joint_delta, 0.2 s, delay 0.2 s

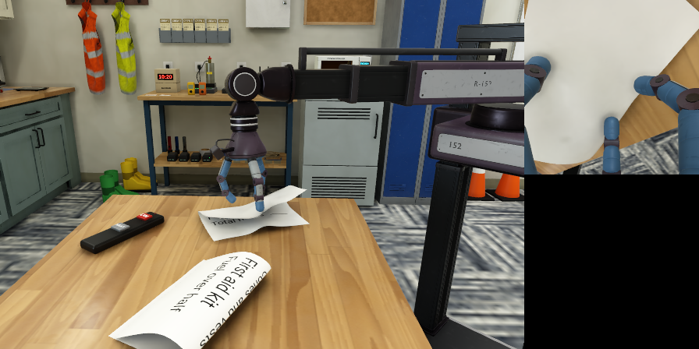R joints 32 109 109 6 -91 79, 617 -322 942, 4 10 -99, -35 -93 -11, 78, tips 0 -73 147, 29 17 147, -30 17 147. Torso joints 707. Camera 1148 289 1260, -65 -69 -31, -73 68 1

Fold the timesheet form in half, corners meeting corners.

R500500500499501500501i500500501m500500501 T495
